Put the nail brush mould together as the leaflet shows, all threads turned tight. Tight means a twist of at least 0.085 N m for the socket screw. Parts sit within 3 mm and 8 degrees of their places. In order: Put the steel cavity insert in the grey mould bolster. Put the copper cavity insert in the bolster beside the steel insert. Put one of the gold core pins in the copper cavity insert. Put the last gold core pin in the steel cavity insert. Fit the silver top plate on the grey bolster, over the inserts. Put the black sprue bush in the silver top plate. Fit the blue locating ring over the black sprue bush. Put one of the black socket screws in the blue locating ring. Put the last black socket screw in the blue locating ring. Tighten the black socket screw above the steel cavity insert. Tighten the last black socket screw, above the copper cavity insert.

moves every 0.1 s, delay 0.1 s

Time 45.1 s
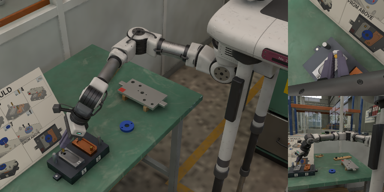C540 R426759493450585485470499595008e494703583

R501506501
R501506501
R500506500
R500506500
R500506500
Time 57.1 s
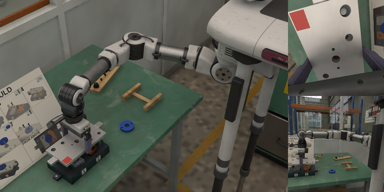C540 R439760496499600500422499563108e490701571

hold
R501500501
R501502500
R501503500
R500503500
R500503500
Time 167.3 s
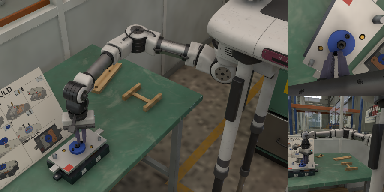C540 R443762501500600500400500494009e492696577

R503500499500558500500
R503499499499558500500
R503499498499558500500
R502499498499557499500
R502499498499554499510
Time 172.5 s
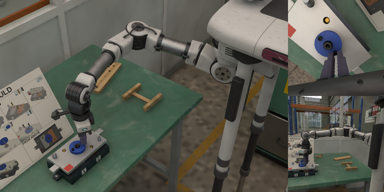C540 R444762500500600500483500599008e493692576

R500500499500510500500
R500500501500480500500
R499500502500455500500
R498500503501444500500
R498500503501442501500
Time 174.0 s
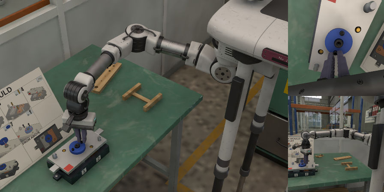C540 R443762501500600500406500534009e492695577

R503500498499558500500
R502500498499558500500
R502500497499558499500
R501500497499554499510
R501500498499535500506
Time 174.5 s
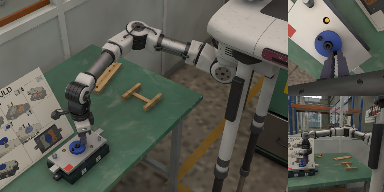C540 R444762500500600500474500597009e493692576

R500500499500510500500
R500500501500479500500
R499500502500455500500
R498500503501444500500
R498500503501442500500
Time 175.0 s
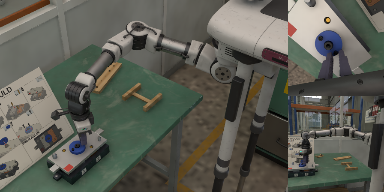C540 R444761501500600500444500583015e493693576

R498500502501442500500
R497500502501442501500
R497500501501442500500
R498501501501446500486
R498500500500465500500
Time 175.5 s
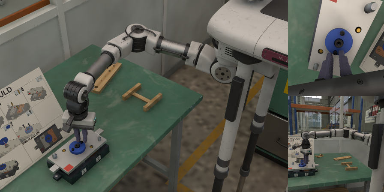C540 R443762502500600500400500492015e492696576

R499500500500490500500
R501500500500521500500
R503500499499545500500
R503500499499556500500
R503500498499558500500
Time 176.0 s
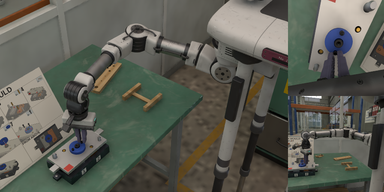C540 R443762502500600500406500534009e492695577

R503500498499558500500
R502499497499558500500
R501499497499557500500
R501499497499554500510e500497498
R500499498499535500506
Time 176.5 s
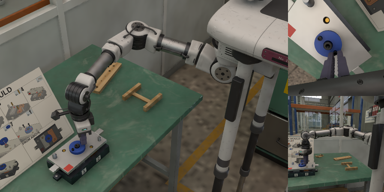C540 R444762500500600500483499599009e493692575

R500499500499510500500
R500499501500479500500
R500500503501455500500
R499501503501444500500
R498501503500443500500
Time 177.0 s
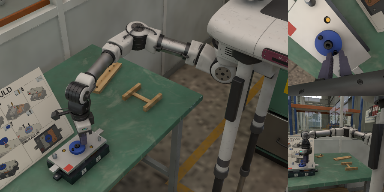C540 R444761501500600500453500588015e493693576

R497500502500442500500
R497500501501442500500
R497500500501442500500
R497500500501446500486
R498500500500465501500
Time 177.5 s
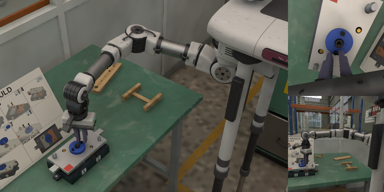C540 R443762502500600500400500492015e492697576

R500500500500490500500
R502500501500521500500
R503500500500545500500
R503500499499556500500
R503500498499558500500
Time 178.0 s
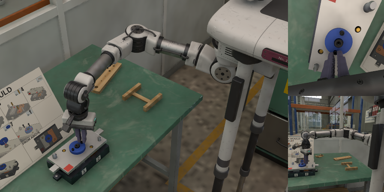C540 R443761502500600500403500524008e492696577

R503500498499558500500
R502500498499557499500
R501500497499557499500
R501500497499554500500
R500500498499535500500
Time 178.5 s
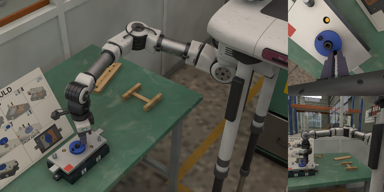C540 R445762500500600500483500599008e493692576

R500500500500513500500
hold
hold
R500500500500501500510
R500500500500497500507
R500500501500477500500
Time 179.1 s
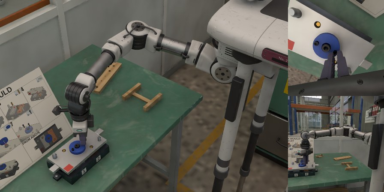C540 R445762500500600500495500600008e493692575

R499500503501455500500
R499500503501445500500
R498500502501443500500
R497500502500442500500
R497500502500442500500
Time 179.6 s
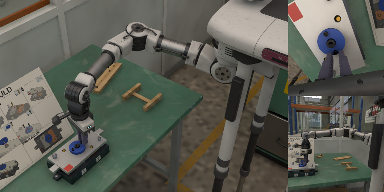C540 R444762501500600500428500569015e493694576

R497500501501442501500
R498500500501446501485
R499500500500465500500
R499500500500490500500
R501500500500521500500
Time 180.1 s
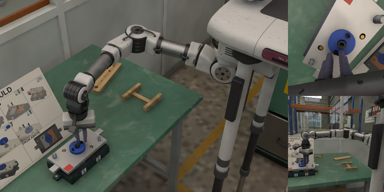C540 R443761502500600500402500482009e492697577

R503500499500545500500
R503500499499555500500
R503500498499557500500
R503500498499558500500
R502500498499558499500
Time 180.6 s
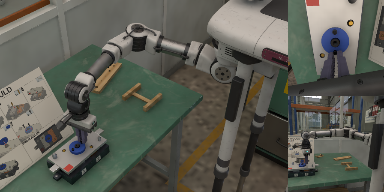C540 R444762501500600500415500553009e493695577

R501500497499558499500
R501500497499554500510
R500500498499535501506
R500500500500510500500
R500500501500480500500
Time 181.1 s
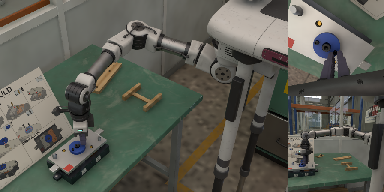C540 R445762500500600500493500600013e493692575

R499500502500455500500
R498500503501444500500
R498500503501442500500
R498500502501442500500
R497500502501442501500
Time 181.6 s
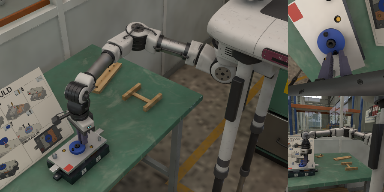C540 R444762501500600500420500561015e492695577

R497500501500442500500
R497500500500446500486
R498500500500465500500
R500500500501490500500
R502500500500521500500
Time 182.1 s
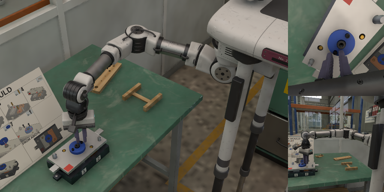C540 R443762502500600500402500482015e492697577

R503500500499545500500
R503500499499556500500
R503500499500558500500
R503500498500558500500
R502500498499558500500e500497499
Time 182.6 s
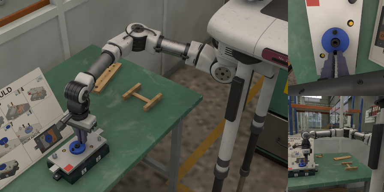C540 R444762501500600500415500553008e493695577

R501500497499559500500
R501500497499555500510
R501500498499535500506
R501500500500510500500
R500500501500480500500
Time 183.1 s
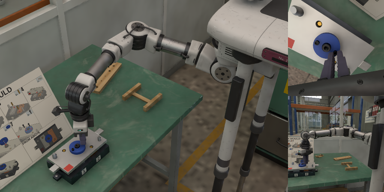C540 R444762500500600500493500600008e493692576

R499500502501455500500
R499500503501444500500
R498500503501442500500
R497500502501442500500
R497500502501442500500
